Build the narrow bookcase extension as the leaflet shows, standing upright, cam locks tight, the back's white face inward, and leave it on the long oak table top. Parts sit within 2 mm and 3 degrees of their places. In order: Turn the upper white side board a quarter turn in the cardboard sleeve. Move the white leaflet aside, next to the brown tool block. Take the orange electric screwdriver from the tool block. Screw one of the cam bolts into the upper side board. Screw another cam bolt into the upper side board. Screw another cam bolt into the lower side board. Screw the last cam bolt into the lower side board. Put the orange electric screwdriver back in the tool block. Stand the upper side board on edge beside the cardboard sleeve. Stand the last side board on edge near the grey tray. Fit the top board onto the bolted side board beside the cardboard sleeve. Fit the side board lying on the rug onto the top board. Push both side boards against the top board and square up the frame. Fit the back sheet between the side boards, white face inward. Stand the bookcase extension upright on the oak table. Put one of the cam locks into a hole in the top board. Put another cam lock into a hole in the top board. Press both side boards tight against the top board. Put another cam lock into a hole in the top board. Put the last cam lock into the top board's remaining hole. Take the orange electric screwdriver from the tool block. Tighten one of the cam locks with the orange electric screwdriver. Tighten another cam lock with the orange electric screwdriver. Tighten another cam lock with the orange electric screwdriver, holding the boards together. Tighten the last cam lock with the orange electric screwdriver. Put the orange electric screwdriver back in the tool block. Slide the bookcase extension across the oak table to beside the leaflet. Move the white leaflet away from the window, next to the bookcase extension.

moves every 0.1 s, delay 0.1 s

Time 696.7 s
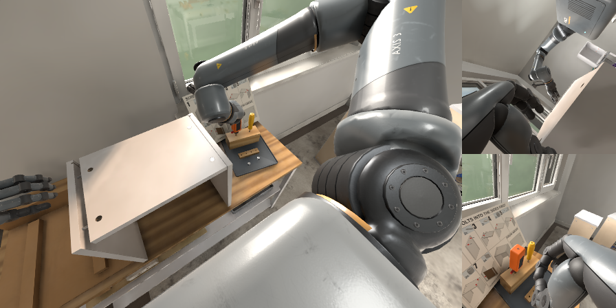C554 R496605365473591530574500567000t517540607i524551609m506544569r487541561e565518331 L388597286554565553435572477056t517490624i527417624m506417625r484416621e381551187 E467554

R497518504502482502500 L507506503489501490500
R495520500502483503500 L510508504489501491500
R494521497502484503500 L512510506493500494500
R493522496502484502500 L513511508
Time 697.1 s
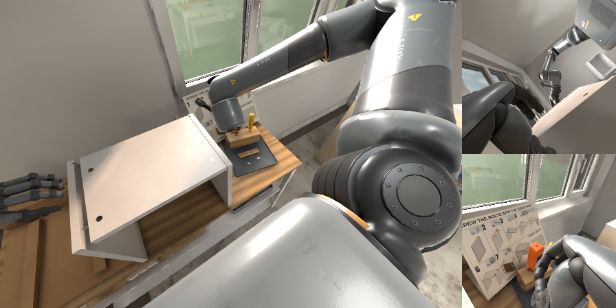C554 R494613366462589524554500584000t517540607i524551609m506544569r487541561e570520330 L392600287564565542445576466056t517490624i527417624m506417625r484416621e380554190 E467554

R492519495501490502500i500499499 L513510508499500499500
R492514494500496501500t500501499 L511507507
R494508495 L506505504
hold
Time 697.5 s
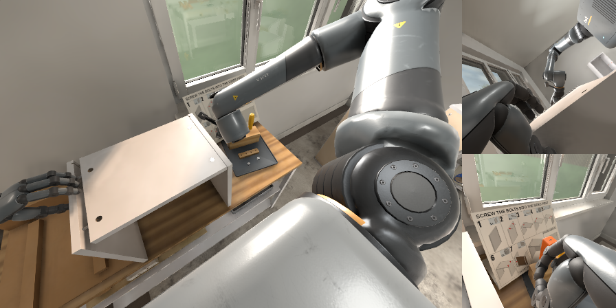C554 R491620364458588520543500591000t517540607i524551608m506544569r487541561e568523332 L397604290565564541446577465056t517490624i527417624m506417625r484416621e380556192 E467554

L500501500
hold
hold
Rt501502499i500498499
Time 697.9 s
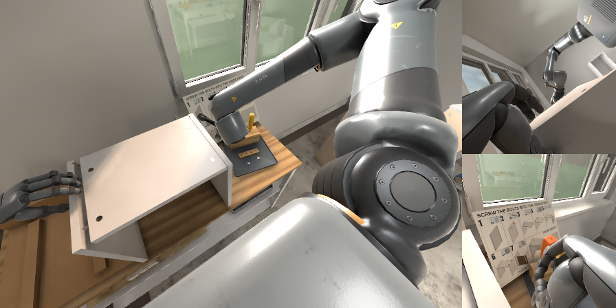C553 R491620364458588520543500590000t517540607i524551608m506544569r487541561e567523332 L397604290565564541446577465056t517490624i527417624m506417625r484416621e380557192 E467554

hold
hold
R500501500
Rt501502500 L500501500
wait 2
R497501498 L501503499
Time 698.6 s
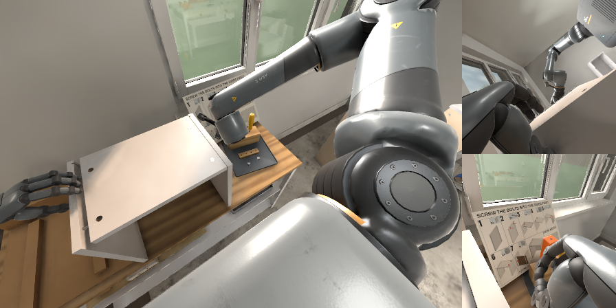C553 R491620364458588520543500590000t517540607i524551608m506544569r487541561e567523332 L397604290565564541446577465056t517490624i527417624m506417625r484416621e380557192 E467554

R495501497 L503505498
R495501496t500501499 L505504500
R495501497 L505502502
R496501497 L505500503
